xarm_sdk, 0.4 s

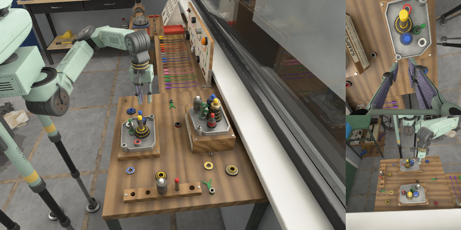R 581 38 150, -1 -1 -100, -97 25 0, 25. Base. Camera 602 -745 708, 9 76 -65, 99 -15 -3
arm.set_servo_cartesian([580.9, 38.4, 150.4, 179.8, -0.4, -104.5])
arm.set_gripper_position(176)
base.move(0.0, 0.0, 0.0)

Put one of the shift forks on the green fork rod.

arm.set_servo_cartesian([639.3, 108.0, 108.5, 180.1, 0.0, -95.3])
arm.set_gripper_position(224)
